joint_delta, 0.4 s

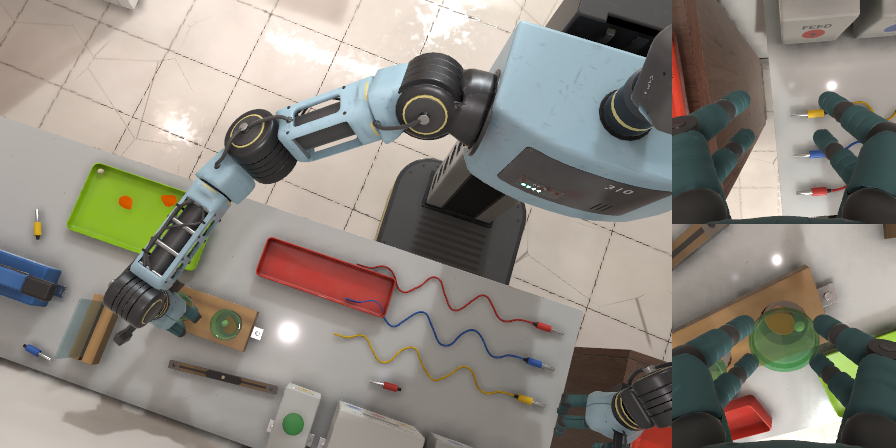R joints 33 57 -20 59 58 -90 99, 469 -564 78, 0 0 -100, -42 -91 0, 45, tips 19 -30 131, 19 30 131, -19 30 130, -19 -30 130. L joints 25 50 -36 130 -138 94 -43, 439 198 146, 37 -4 -93, -9 -100 0, 53, tips 18 35 131, 19 -34 131, -19 -34 131, -19 35 131. Torso joints 743. Base. Camera 424 -268 1136, -19 -5 -98, -32 95 1

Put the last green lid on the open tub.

R501500501500500499499485t500504499i500493499m500493499r500507499 L500500500500500500500501t500500500i500499500m500500500r500501500
